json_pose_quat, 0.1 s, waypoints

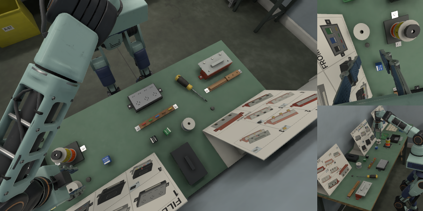R 559 -385 129, 0 0 -100, -100 -1 0, 56. Base. Camera 631 -132 701, -26 21 -94, 52 85 5
{"arm": {"position": [0.559, -0.385, 0.129], "rotation": [0.000, -0.710, 0.704, 0.003], "gripper": 0.056}, "base": [0.000, 0.000, 0.000]}

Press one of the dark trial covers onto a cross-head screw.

{"arm": {"position": [0.562, -0.396, 0.101], "rotation": [0.003, -0.708, 0.706, -0.003]}}
